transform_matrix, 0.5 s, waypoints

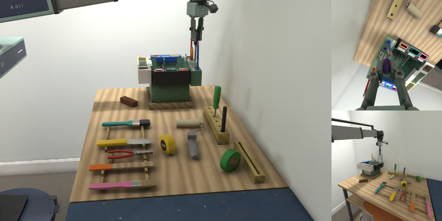R 888 4 299, -1 1 -100, -86 -51 1, 15. Base. Camera 644 -1292 560, 8 91 -41, 100 -9 0
matrix: 0.508 -0.861 -0.011 0.888 -0.861 -0.508 0.008 0.004 -0.012 0.005 -1.000 0.299; gripper: 0.015
base: 0.000 0.000 0.000

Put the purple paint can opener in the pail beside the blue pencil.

matrix: 0.504 -0.864 0.003 0.895 -0.864 -0.504 0.002 0.007 0.000 -0.004 -1.000 0.282; gripper: 0.000
